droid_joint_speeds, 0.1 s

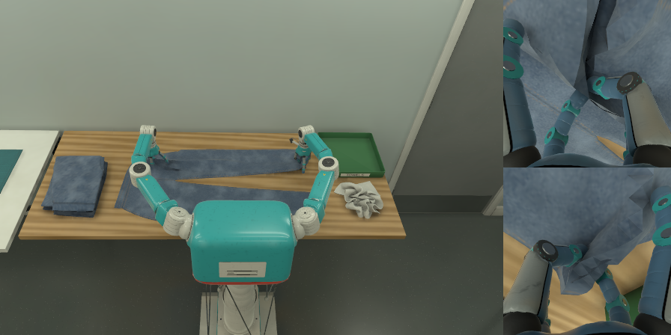R joints 92 49 -84 51 -79 87 -70, 621 -343 38, -1 -1 -100, 0 -100 1, 0, tips 0 -8 120, 76 0 121, 0 6 119, -75 0 122. L joints 83 59 -69 46 -88 92 5, 601 468 46, -1 0 -100, 100 0 -1, 1, tips 0 8 119, 75 0 122, 0 -6 119, -76 0 122. Torso joints 324. Base. Camera -1010 53 1643, 70 -5 -71, -3 -100 4

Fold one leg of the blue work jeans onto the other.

[-0.01, 0.29, 0.01, 0.55, 0.00, -0.03, 0.26, 1.00, 0.000, 0.000, 0.000, 0.000, 0.000, 0.000, 0.000, 0.000, 0.000, 0.000, 0.000, 0.000, -0.06, 0.31, 0.05, 0.54, 0.07, 0.04, 0.24, 1.00, 0.000, 0.000, 0.000, 0.000, 0.000, 0.000, 0.000, 0.000, 0.000, 0.000, 0.000, 0.000, 0.000, 0.000, 0.000, 0.00]
